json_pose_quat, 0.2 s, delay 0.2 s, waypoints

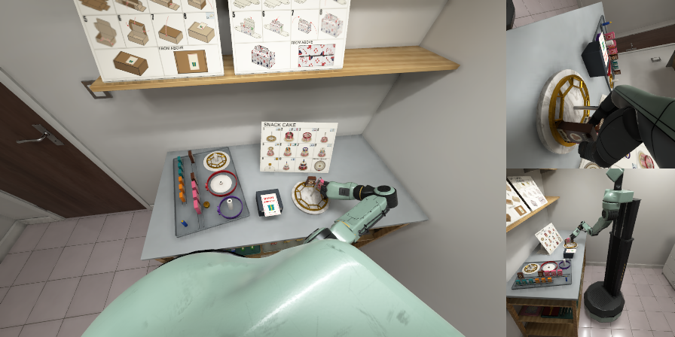R 151 -642 886, 43 -48 -76, 73 68 -1, 12, tips 20 34 149, 21 79 150, 8 52 87, -14 49 78. Base. Head -43 52. Camera 85 -52 1641, 45 -42 -79, -68 -73 0
{"arm": {"position": [0.151, -0.642, 0.886], "rotation": [0.315, 0.373, 0.861, -0.145], "gripper": 0.012, "thumb": [0.020, 0.034, 0.149], "index": [0.021, 0.079, 0.150], "middle": [0.008, 0.052, 0.087], "ring": [-0.014, 0.049, 0.078]}, "base": [0.000, 0.000, 0.000], "head": [-0.749, 0.906]}

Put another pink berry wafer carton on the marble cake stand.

{"arm": {"position": [0.151, -0.642, 0.918], "index": [0.021, 0.078, 0.150], "middle": [0.008, 0.052, 0.090], "ring": [-0.014, 0.048, 0.079]}, "base": [0.000, 0.000, -0.001]}
